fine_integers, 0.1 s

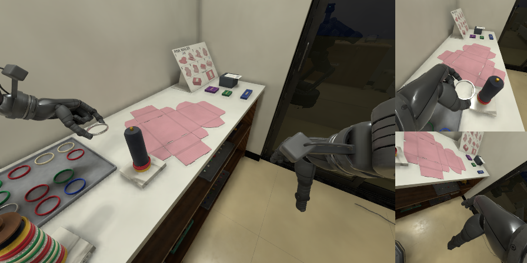R 391 -194 977, 0 0 -100, 100 0 0, 96, tips 15 -12 123, 21 106 124, 4 106 125, -13 107 122, -28 104 102. L 570 307 987, -2 -60 -80, -100 3 1, 37, tips 15 -11 125, 15 -80 126, 6 -44 66, -10 -41 59, -22 -41 54. Base. Camera 177 0 1266, 80 0 -60, 0 -100 0
39147,-19396,97744,-22219,-22192,45,9600,1494,-1202,12307,2111,10563,12425,395,10632,12533,-1255,10667,12163,-2814,10435,10223,57037,30653,98653,18174,-18679,6026,3661,1466,-1065,12468,1452,-8020,12551,625,-4433,6621,-970,-4070,5929,-2153,-4062,5385,0,0,0

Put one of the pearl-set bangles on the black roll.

39164,-19373,97743,-22217,-22193,21,9600,1492,-1200,12307,2113,10562,12425,393,10631,12533,-1256,10666,12164,-2815,10434,10224,56629,25108,100931,16961,-19425,5879,2111,1497,-1698,12450,1498,-7433,12524,626,-4434,6612,-978,-4084,5897,-2087,-4030,5411,4,-9,-3
